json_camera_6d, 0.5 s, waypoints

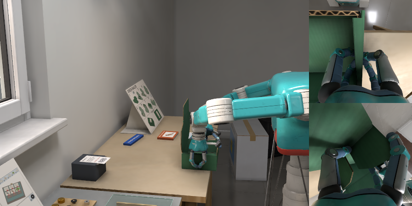R 252 216 1925, -14 84 -53, -18 -55 -82, 63, tips 0 -37 123, 76 0 120, 0 40 123, -93 0 111. L 197 281 1717, 2 98 20, 56 16 -82, 12, tips 0 9 119, 16 0 118, 0 -16 118, -10 0 119. Base. Camera 1410, -1 -98 -21
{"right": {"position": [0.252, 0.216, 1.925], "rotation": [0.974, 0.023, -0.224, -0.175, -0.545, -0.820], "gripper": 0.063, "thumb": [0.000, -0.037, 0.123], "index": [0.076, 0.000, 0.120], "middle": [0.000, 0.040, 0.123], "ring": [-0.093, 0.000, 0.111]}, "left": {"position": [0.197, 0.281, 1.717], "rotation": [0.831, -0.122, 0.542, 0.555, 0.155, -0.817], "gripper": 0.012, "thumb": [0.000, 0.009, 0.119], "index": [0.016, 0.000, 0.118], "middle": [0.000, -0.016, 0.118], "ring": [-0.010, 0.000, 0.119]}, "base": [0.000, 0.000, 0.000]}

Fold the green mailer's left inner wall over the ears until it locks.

{"right": {"position": [0.253, 0.219, 1.926], "rotation": [0.974, 0.020, -0.225, -0.177, -0.546, -0.819], "gripper": 0.068, "thumb": [0.000, -0.041, 0.124], "index": [0.070, 0.000, 0.122], "middle": [0.000, 0.040, 0.123], "ring": [-0.089, 0.000, 0.114]}, "left": {"position": [0.197, 0.289, 1.720], "rotation": [0.833, -0.125, 0.539, 0.553, 0.160, -0.818], "gripper": 0.000, "thumb": [0.000, -0.011, 0.103], "index": [-0.012, 0.000, 0.098], "middle": [0.000, 0.011, 0.099], "ring": [0.020, 0.000, 0.093]}, "base": [0.000, 0.000, 0.000]}
